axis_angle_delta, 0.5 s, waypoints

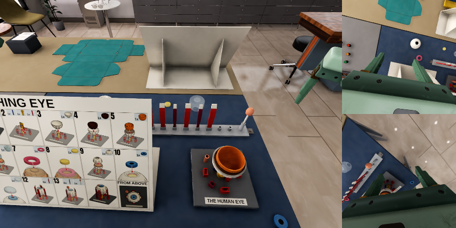R 457 -346 222, 0 -1 -100, -57 -82 0, 85. L 522 436 339, 42 2 -91, 0 -100 -2, 77. Base. Camera 180 2 487, 67 2 -74, 3 -100 0

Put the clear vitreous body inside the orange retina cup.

right position: 11.5 15.2 -5.6; rotation: -0.03 -0.04 -1.00 10.6
left position: 0.0 0.0 0.0
